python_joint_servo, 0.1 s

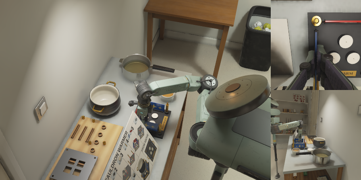R joints 76 99 -72 126 -72 98 40, 585 -75 93, 0 0 -100, 22 -98 0, 2. Torso joints 609. Base. Camera 46 905 1506, 36 -59 -72, -86 -51 -1
arm.servo_j([1.334, 1.726, -1.263, 2.204, -1.261, 1.716, 0.696])
arm.gripper.move(0.002)
torso.move(0.609)
base.move(0.000, 0.000, 0.000)

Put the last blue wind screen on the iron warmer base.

arm.servo_j([1.327, 1.731, -1.268, 2.205, -1.265, 1.717, 0.703])
arm.gripper.move(0.000)
